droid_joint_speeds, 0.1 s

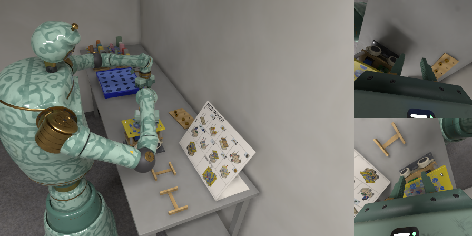R joints 61 10 -63 104 111 -139 56, 404 6 198, 3 10 -99, -97 26 0, 42. L joints 62 56 -56 98 117 -118 13, 475 328 197, -1 -8 -100, 88 47 -5, 42. Torso joints 367. Base. Camera 167 -944 1008, 30 74 -59, 94 -34 6

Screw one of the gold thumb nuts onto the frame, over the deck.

[0.00, 0.03, -0.01, 0.05, 0.01, 0.00, 0.03, 0.62, 0.01, 0.02, -0.01, 0.05, 0.01, 0.00, 0.04, 0.62, 0.000, -0.022, 0.214, -0.59]
